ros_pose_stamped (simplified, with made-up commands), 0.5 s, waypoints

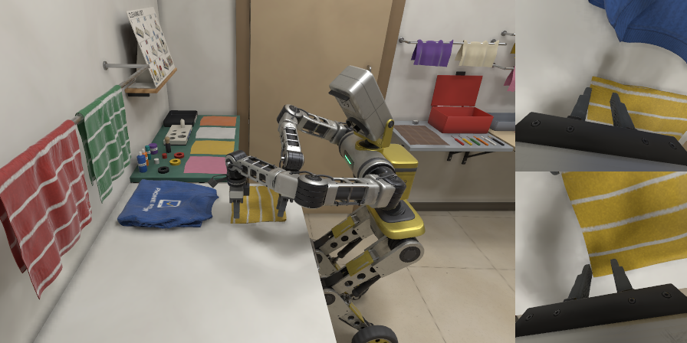R 379 113 820, 16 0 -99, -2 -100 0, 35. L 538 118 819, 1 0 -100, -3 -100 0, 35. Base. Camera 532 1110 1526, -6 -88 -48, -100 6 2
right_pose: {position: {x: 0.3789, y: 0.1132, z: 0.8200}, orientation: {x: 0.997, y: -0.010, z: 0.083, w: 0.001}}
right_gripper: {position: 0.0352}
left_pose: {position: {x: 0.5381, y: 0.1180, z: 0.8194}, orientation: {x: -1.000, y: 0.013, z: -0.003, w: 0.000}}
left_gripper: {position: 0.0351}
base: {forward: 0.0000, left: 0.0000, turn_left: 0.000}

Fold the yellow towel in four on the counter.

right_pose: {position: {x: 0.3796, y: 0.1128, z: 0.7957}, orientation: {x: 0.996, y: -0.010, z: 0.089, w: 0.002}}
left_pose: {position: {x: 0.5383, y: 0.1176, z: 0.7955}, orientation: {x: -1.000, y: 0.013, z: 0.001, w: -0.002}}
base: {forward: 0.0001, left: 0.0000, turn_left: 0.000}
